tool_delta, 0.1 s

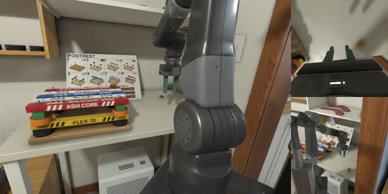R 124 168 653, -1 100 0, 96 1 28, 37. Base. Camera 286, 1 30 95, 100 -4 0

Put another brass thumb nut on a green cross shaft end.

R485546509499500461500 B500500500
